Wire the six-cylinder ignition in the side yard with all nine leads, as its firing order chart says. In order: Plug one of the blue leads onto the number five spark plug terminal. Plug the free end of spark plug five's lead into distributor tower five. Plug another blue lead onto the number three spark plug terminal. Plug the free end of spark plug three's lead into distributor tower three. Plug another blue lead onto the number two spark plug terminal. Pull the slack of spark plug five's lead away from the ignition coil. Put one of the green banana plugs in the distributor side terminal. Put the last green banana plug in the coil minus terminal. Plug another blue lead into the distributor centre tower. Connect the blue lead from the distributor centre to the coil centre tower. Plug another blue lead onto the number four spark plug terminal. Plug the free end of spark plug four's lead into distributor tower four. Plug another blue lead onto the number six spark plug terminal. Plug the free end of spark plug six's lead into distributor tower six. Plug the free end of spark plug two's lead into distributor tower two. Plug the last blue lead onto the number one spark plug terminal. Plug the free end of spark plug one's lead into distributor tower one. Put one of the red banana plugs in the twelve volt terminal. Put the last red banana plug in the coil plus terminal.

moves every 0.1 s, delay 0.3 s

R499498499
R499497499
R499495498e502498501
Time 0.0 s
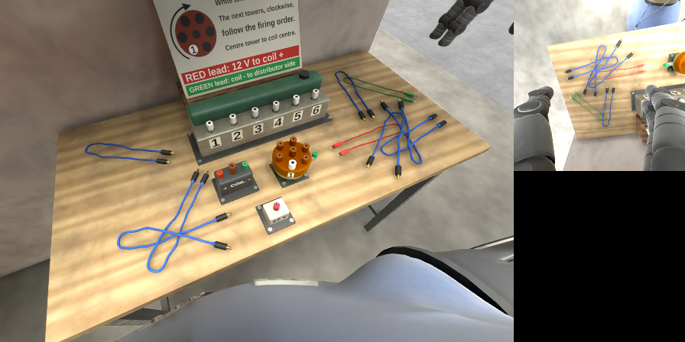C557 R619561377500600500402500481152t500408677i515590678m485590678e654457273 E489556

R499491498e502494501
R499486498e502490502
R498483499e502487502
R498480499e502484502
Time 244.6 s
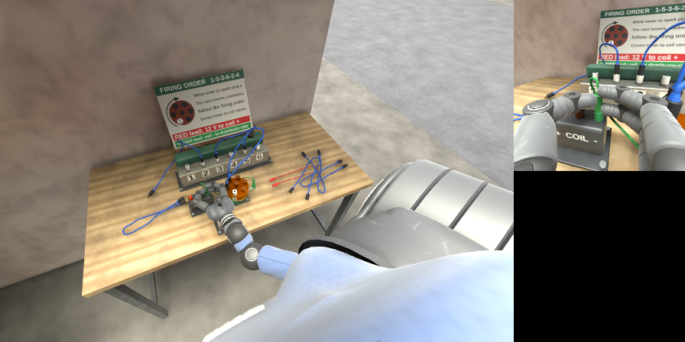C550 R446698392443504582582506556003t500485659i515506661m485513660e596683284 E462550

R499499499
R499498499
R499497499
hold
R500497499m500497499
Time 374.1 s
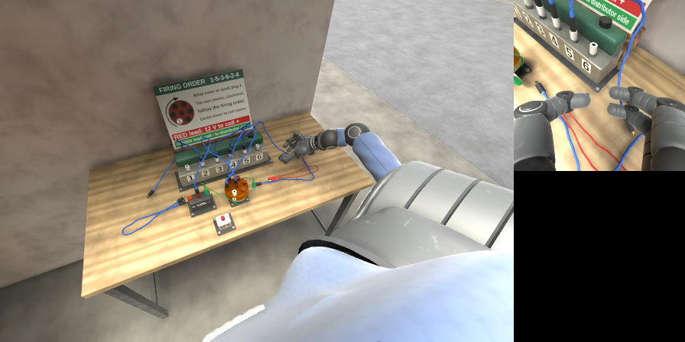C551 R535700445445576534541489591026t500475658i515524660m485524660e632649316 E462550

R512515516493488486500e493456558
R511513515495489488500e490460551
R510512513496490490500e486469542
R510512512496490491500e480481535
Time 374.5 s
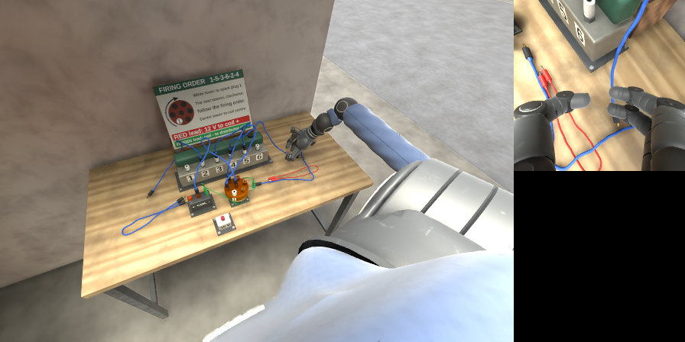C551 R541708453458590515521493598026t500475658i515524660m485524660e631630343 E462550

R509511513496491491500e474489532
R507511512497491492500e474490530
R506508509497493493500e477491525
R504503504498496496500e485495515
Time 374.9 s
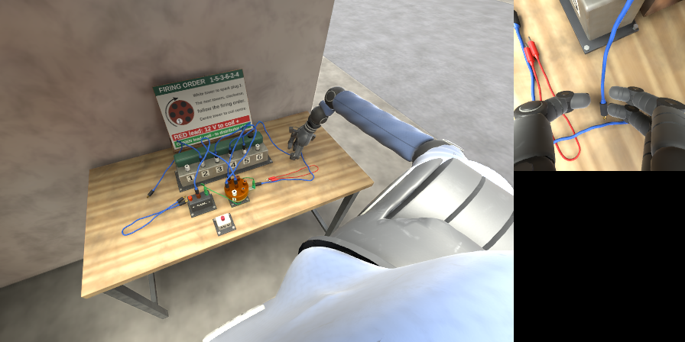C551 R546714459469595504506498600026t500475658i515524660m485524660e624620358 E462550

hold
hold
hold
hold
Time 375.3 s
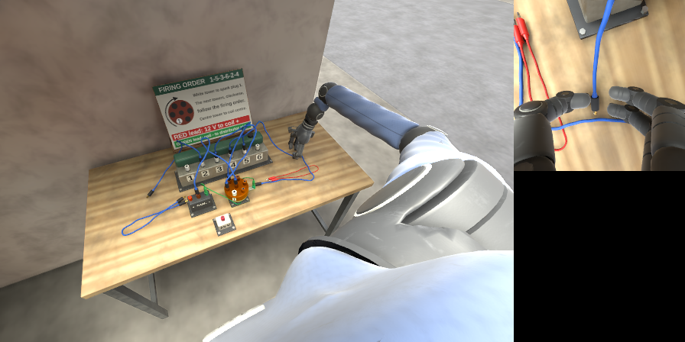C551 R548717461473596500500500600026t500475658i515524660m485524660e619616364 E462550

hold
R499498499
hold
hold
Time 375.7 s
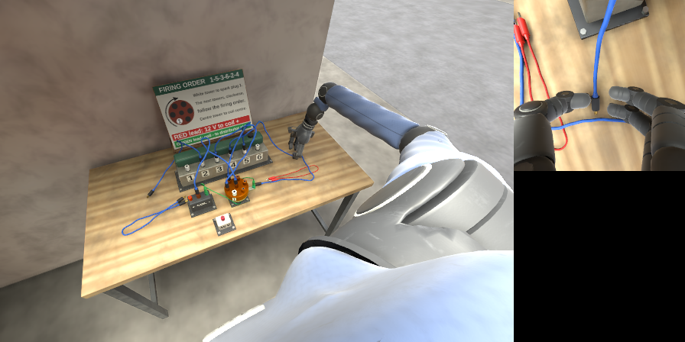C551 R548716461474596500500500600026t500475658i515524660m485524660e619617365 E462550

R502501495500497505500e504496499
R504505493500495509500e509492498
R505510495500495509500e504498497
R503513496500497506500
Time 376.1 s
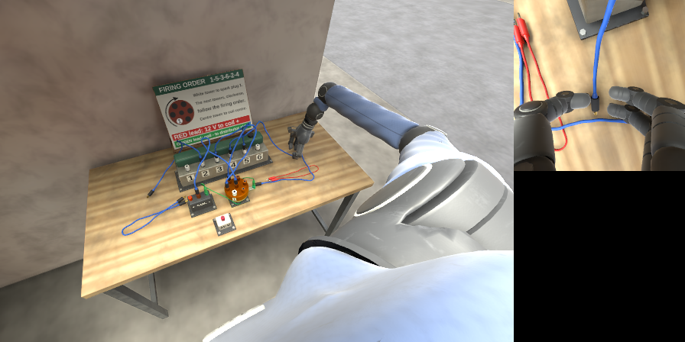C551 R548717460471596499498500600026t500475658i515524660m485524660e620616364 E462550

R501511497500499503500
R499506498
hold
hold
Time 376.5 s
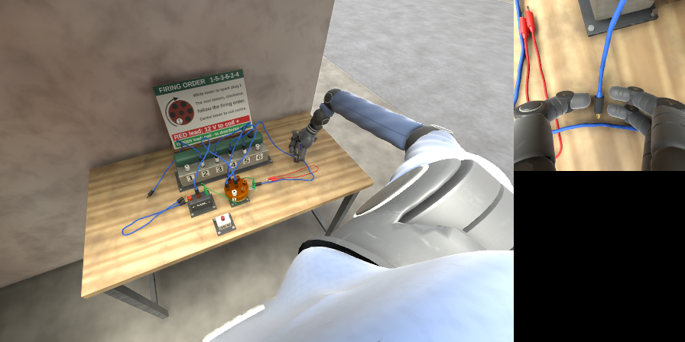C551 R549722459462593497494500600026t500475658i515524660m485524660e621616363 E462550

hold
hold
R501498498
hold
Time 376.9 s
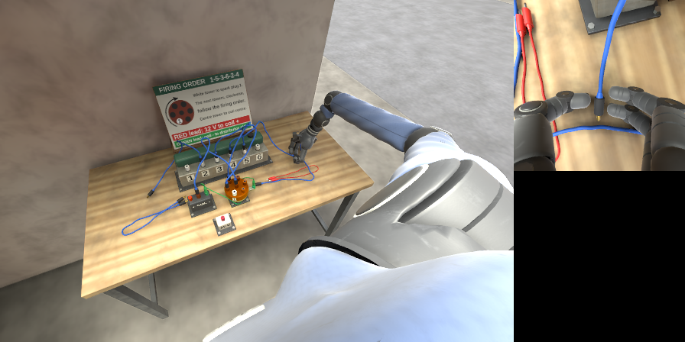C551 R549723459462592498494500600026t500475658i515524660m485524660e621616363 E462550

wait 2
R500500498500500499500t500504500i500495500m500495500
R501501498
R501501498501500499500t500504500
Rt500503500i500495500m500496501
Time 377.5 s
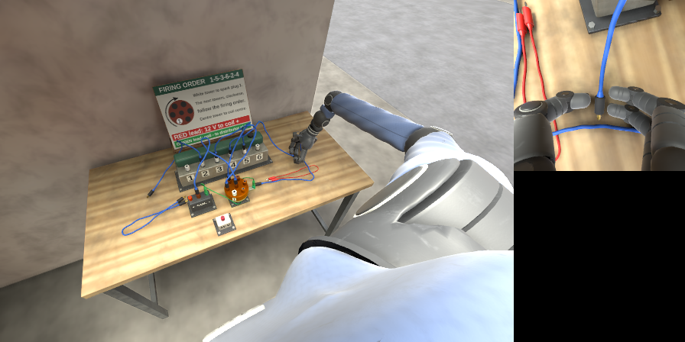C551 R549723459463593498494500600025t500475658i515523660m485523660e621616363 E462550

Rt500503500i500495500m500496501
Rt500503500i500495500m500496501
Rt500504500i500495500m500496501
Rt500499500i500495500m500501501
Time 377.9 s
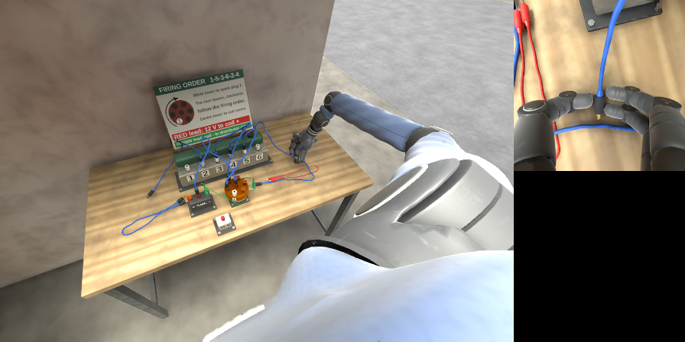C551 R550724459464593499493499600016t500479659i515518660m485518659e622616363 E462550

Ri500495500
Rt500502498i500498499m500499500
Rt500507497i500497498m500496499
Rt500511495i500495496m500493498
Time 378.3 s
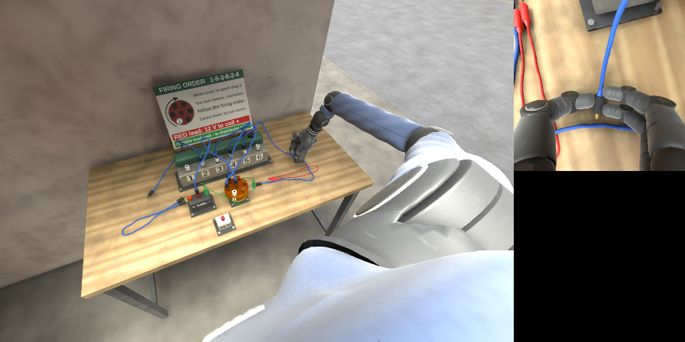C551 R550724459464593499493499600012t500480659i515512660m485516659e622616363 E462550

Rt500511495i500493496m500492497
R499498498
R499495498
R500491498
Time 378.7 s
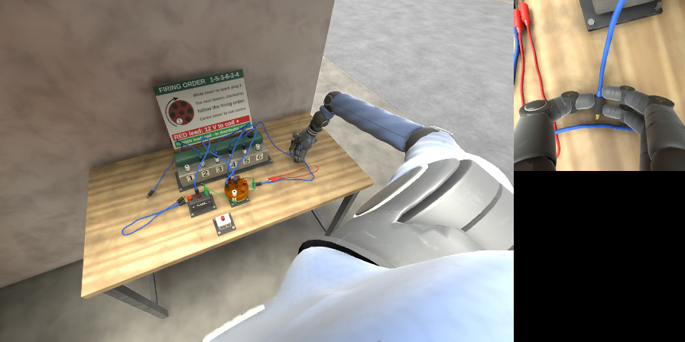C551 R550724459464593499494499600008t500483658i515512660m485515659e622616363 E462550

R500486498t500506497i500495498m500495499
R500484498
R500485498m500494498
R500488499t500507496i500494497
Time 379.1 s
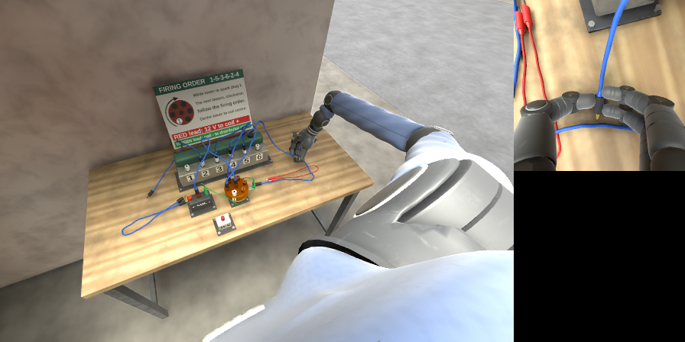C551 R550722459463593498494499600008t500483658i515512660m485515659e623614363 E462550

R500493499
hold
hold
R499493491502502501500t500508496i500493497m500493497e511492495
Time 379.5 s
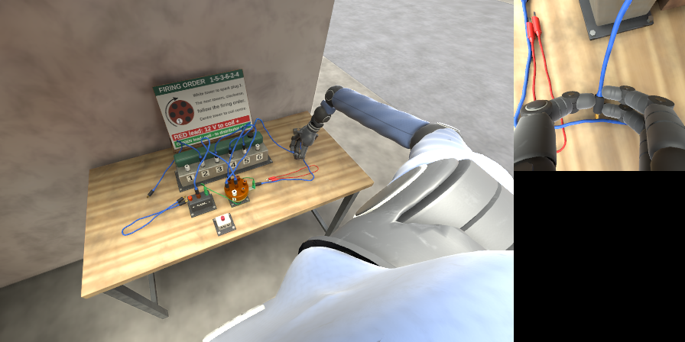C551 R549716459463593498494499600008t500483658i515512660m485515660e624612363 E462550

R497487484504504502500t500512493i500490495m500490495e525485486
R497485481505504503500t500514492i500488494m500488494e527485483
R497486482505503504500t500513493i500490494m500489495
R497487483504503504500t500514492i500489494m500488494
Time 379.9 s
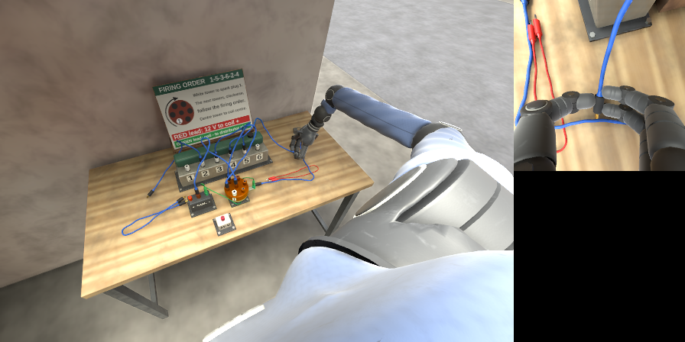C551 R549715456463593501496497600008t500483658i515512660m485515660e630608359 E462550

R496488484504503504500t500516491i500487493m500487494
R496488485505503504500t500514492i500489494m500488494
R497488485505503504500
R496488485504503504500t500516490i500487493m500486493
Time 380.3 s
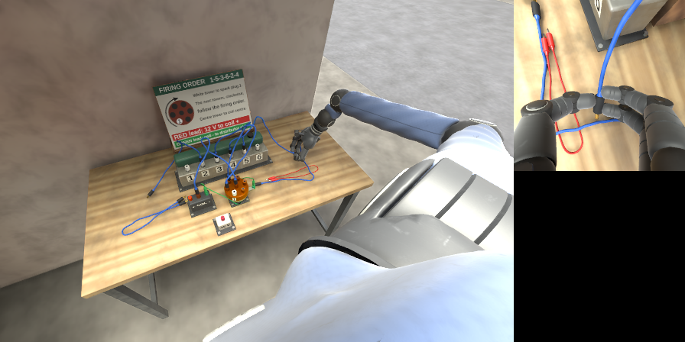C551 R547710450459591509501490600007t500484658i515511660m485515660e641601353 E462550

R496489484503503504500t500517489i500486492m500485492e513496485
R496489485504502504500e512506481
R496489484504502504500e512517474
R494487481505504504500e512533462
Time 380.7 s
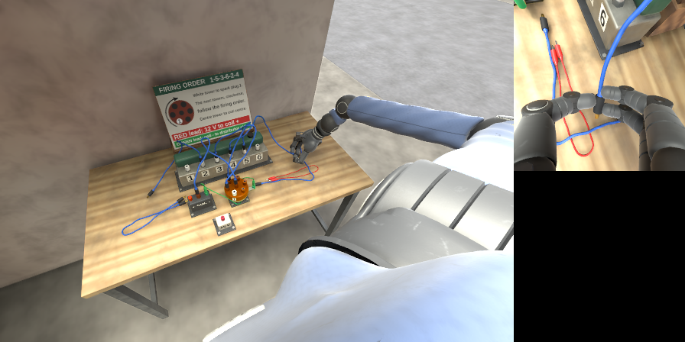C551 R545705444455588517506484599006t500484658i515511660m485515660e649595346 E462550

R493484476506505506500e512539453
R493482474507505507500e513532451
R490479469509506508500
R487478465510506510500
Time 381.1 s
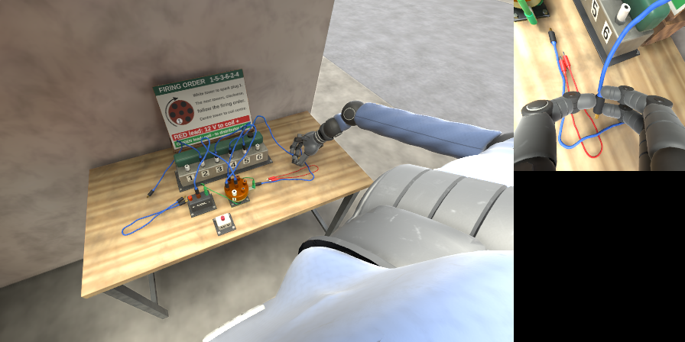C551 R542700437451583525512478597006t500484658i515511660m485515660e654606330 E462550

R485477463510506512500
R483477462510507513500e502535428
R482479463510507514500e500528431
R480482464510506515500e494529432
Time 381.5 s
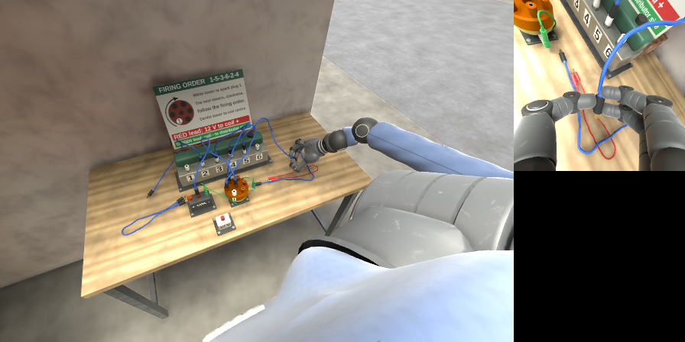C551 R538691424443572540524468592006t500484658i515511660m485515660e659620304 E462550

R476486466510505517500e494521442
R473489467510504518500e494516450
R471493468509505518500e482528448
R468496470507507518500e467543442
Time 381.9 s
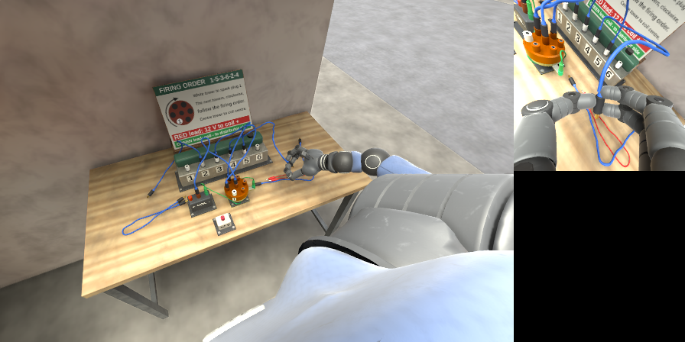C551 R530682409435552555541462583006t500484658i515511660m485515660e658631277 E462550

R467496471505508516500e458547442
R468498472504510514500e453544443
R469499474503512513500e456536451
R469500474502514512500e461527462
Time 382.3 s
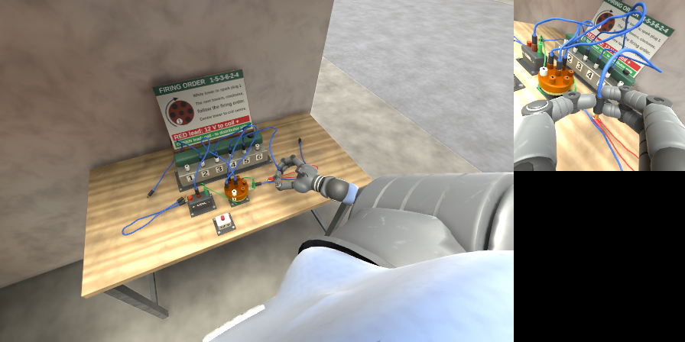C551 R517678397431528567558466574006t500484658i515510660m485515660e646646253 E462550

R469501476501515511500e463523470
R469502478501516512500e459525475
R469505483501515512500e450529475
R468508491503514512500e436533473
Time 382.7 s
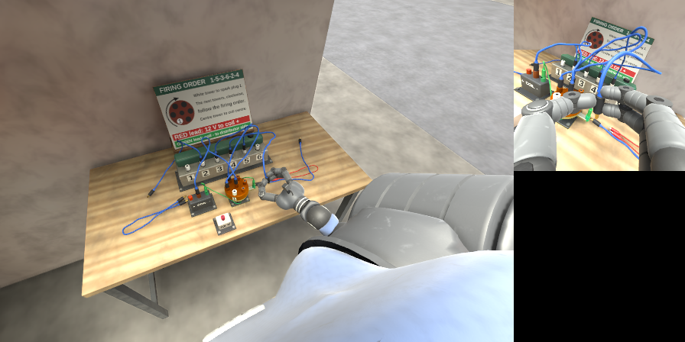C550 R505678386442514580576476560006t500484658i515510660m485515660e627660235 E462550

R469511504503511510500
R473514522502506505500
R480515532
R488515528
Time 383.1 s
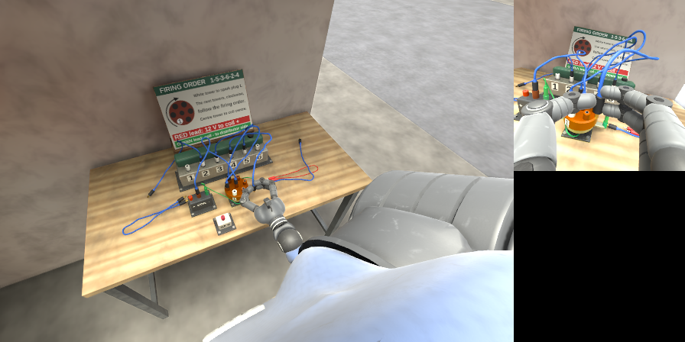C550 R491681382461501592592491539006t500484658i515510660m485515660e602673225 E462550

R493511517
R497504506
R499499499
R500498497500500500500
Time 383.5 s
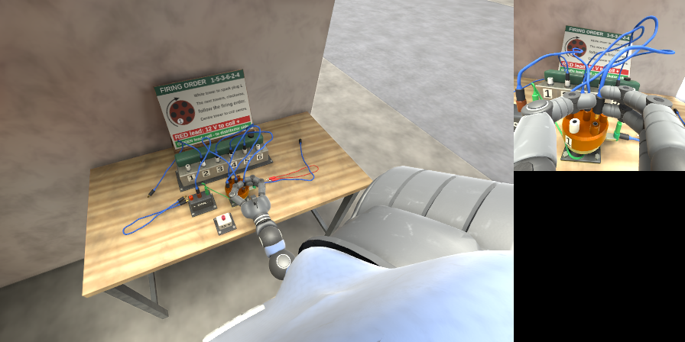C551 R486687393462500593592492537005t500484658i515510659m485515660e593680234 E462550

hold
hold
hold
hold
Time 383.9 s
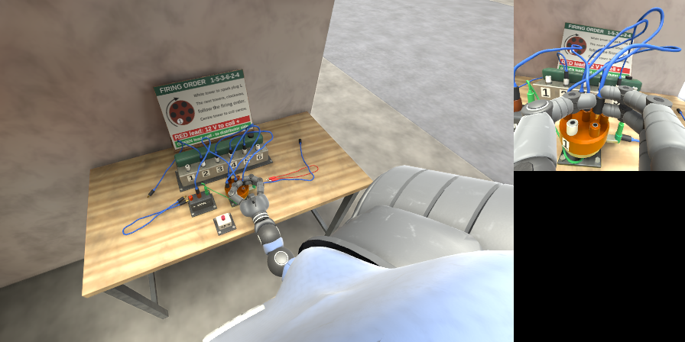C550 R485688394462500593592492538005t500484658i515510659m485515660e593680234 E462550

R499499500
hold
R499499499
hold
hold
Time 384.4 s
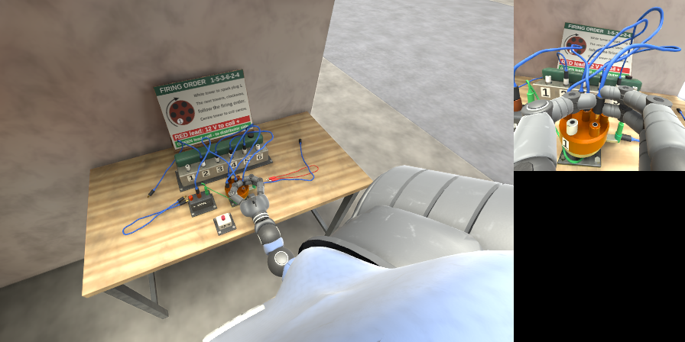C550 R485688394462500593592492538005t500484658i515510659m485515660e593681234 E462550

hold
Re510499510
Re518497519
Re519496522
Re518496522
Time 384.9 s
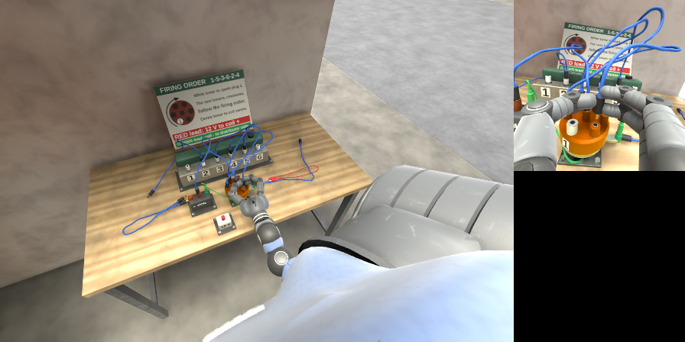C550 R485688394462500593592492538005t500484658i515510659m485515660e594680236 E462550

Re518496523
Re517496523
Re516496524
R499499499500501500500e513496522
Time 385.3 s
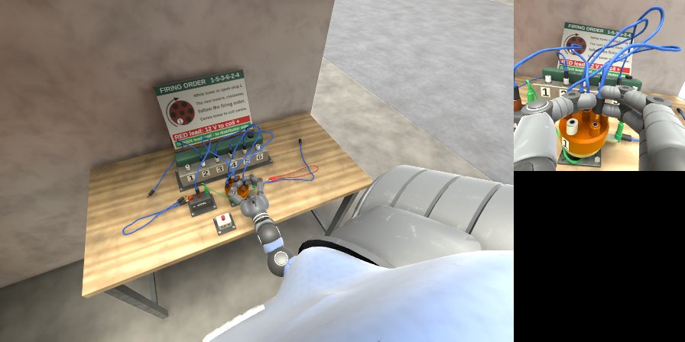C550 R485688394462500593592492538005t500484658i515510659m485515660e602679245 E462550

R499499499500505500500e496503507
R499499499500509500500e474511489
R498498498500514500500
R498498498500517499500
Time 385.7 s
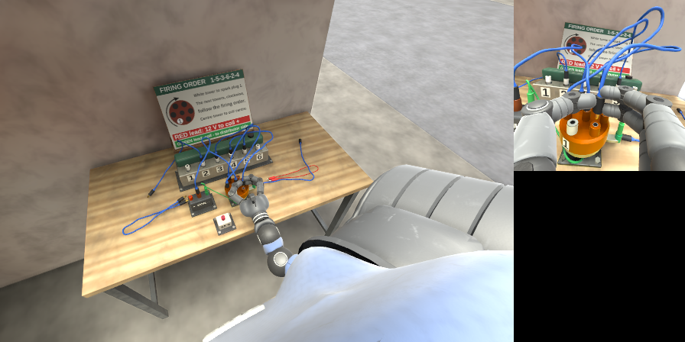C550 R485688394463500593593492536005t500484658i515510659m485515660e605678252 E462550

R498499499500518499500
R498499499500518500500
R499499499500516500500e443512486
R499500499500513500500e459509499
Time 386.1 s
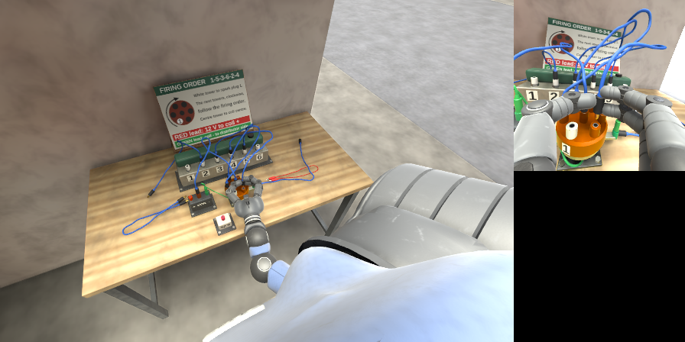C550 R485688394484500599598492516005t500484658i515510659m485515660e582686242 E462550

R499499499500509500500
R500498499500505500500e486503502
Re494501502
hold
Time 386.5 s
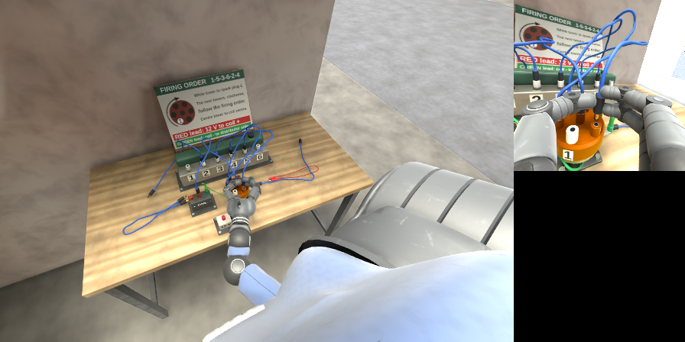C550 R486688394505500600600492495005t500484658i515510659m485515660e565690239 E462550

hold
hold
hold
hold
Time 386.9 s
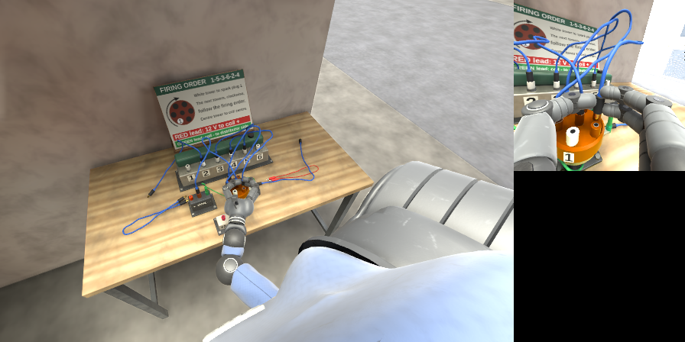C550 R486688394508500600599492492005t500484658i515510659m485515660e563690240 E462550

R500498498
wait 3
R500502498501500499500
R500504497502500498500
R500504497
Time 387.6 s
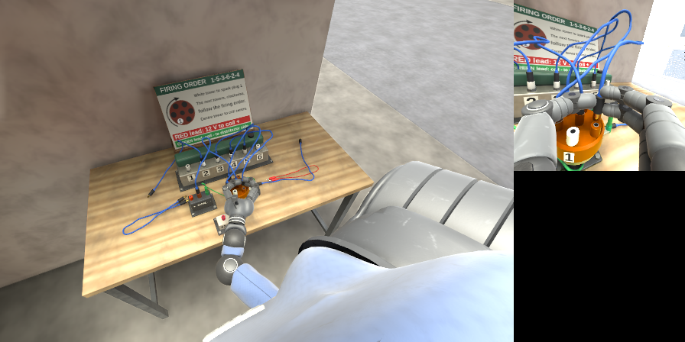C550 R486688394508500600599492492005t500484658i515510659m485515660e563690240 E462550

R500504498
R499504499
R499503499
R500502499
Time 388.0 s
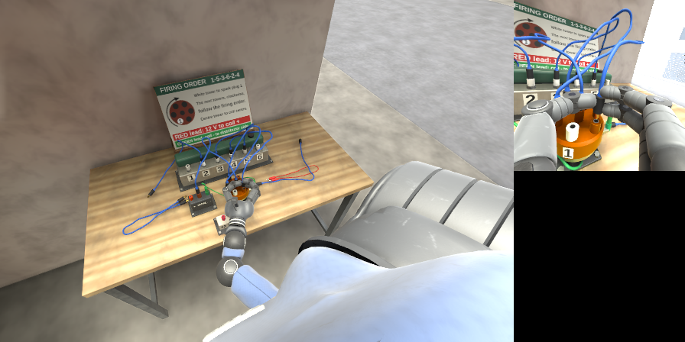C550 R486691394508499600599491492005t500484658i515510659m485515660e564690239 E462550

R500501500
R500501500
R500501500
R500502499
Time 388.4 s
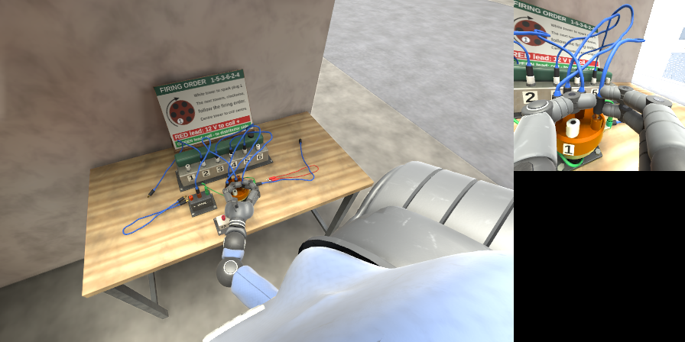C550 R486692394508499600599491492005t500484658i515510659m485515660e563690240 E462550

R499502498
hold
hold
R499500499
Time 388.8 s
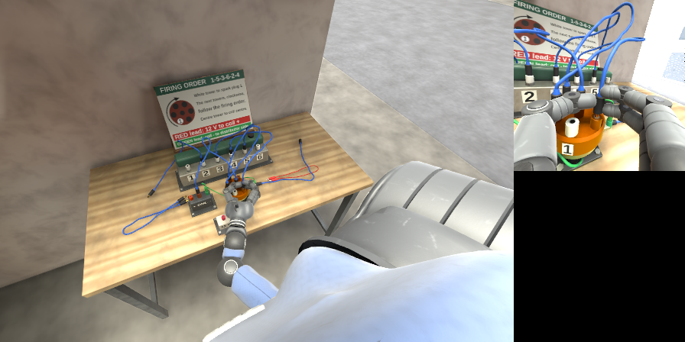C550 R486693394508499600599491492005t500484658i515510659m485515660e563690240 E462550

hold
hold
R500502499t500518489i500486492m500484492
R500505499
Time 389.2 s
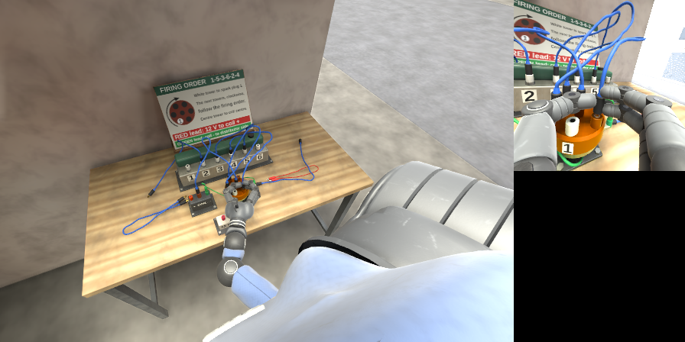C550 R486693394508499600599491492005t500485658i515510659m485515660e563690240 E462550

R500506499
R500507500
R499508498
R499506497
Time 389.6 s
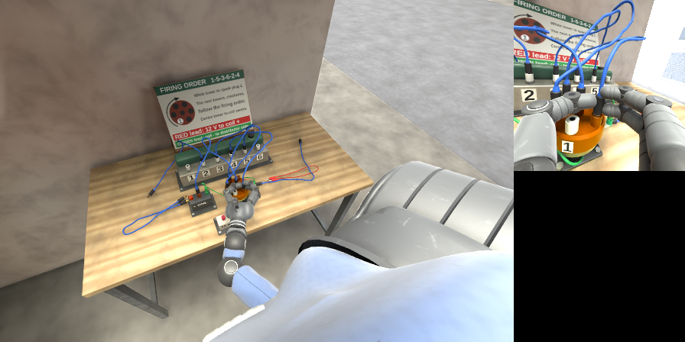C550 R486694395508499600599491492005t500485658i515510659m485515660e563690240 E462550

R499506497
R500507498
hold
hold
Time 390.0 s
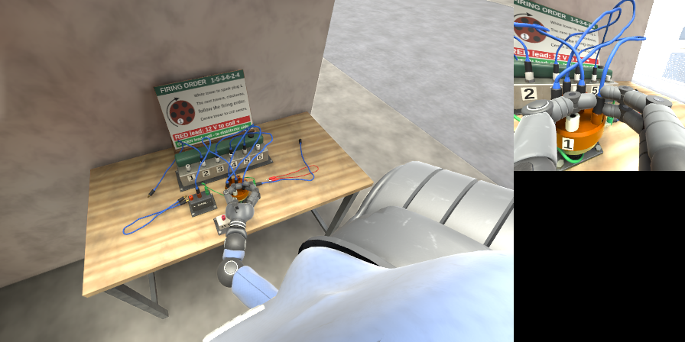C550 R486695395508499600599491492005t500485658i515510660m485515660e563690240 E462550

R500503499
R500500499e502500503
R500498499
R500497499
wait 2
